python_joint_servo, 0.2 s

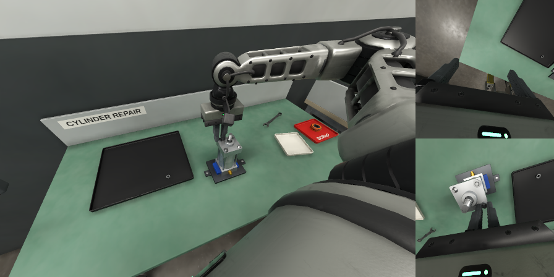R joints 108 65 -108 123 -85 84 72, 362 -256 157, 0 0 -100, 27 96 0, 12. L joints -32 133 36 111 123 -75 42, 395 257 253, 0 0 -100, 0 -100 0, 110. Torso joints 450. Base. Head -33 45. Camera 108 -44 476, 59 -39 -71, -54 -84 0
right.servo_j([1.882, 1.137, -1.888, 2.145, -1.476, 1.471, 1.257])
right.gripper.move(0.012)
left.servo_j([-0.550, 2.322, 0.634, 1.946, 2.143, -1.307, 0.731])
left.gripper.move(0.110)
torso.move(0.450)
base.move(0.000, 0.000, 0.000)
head.move(-0.575, 0.784)

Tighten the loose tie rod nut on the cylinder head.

right.servo_j([1.877, 1.144, -1.881, 2.146, -1.479, 1.475, 1.432])
right.gripper.move(0.000)
left.servo_j([-0.550, 2.323, 0.635, 1.945, 2.143, -1.307, 0.731])
head.move(-0.573, 0.784)
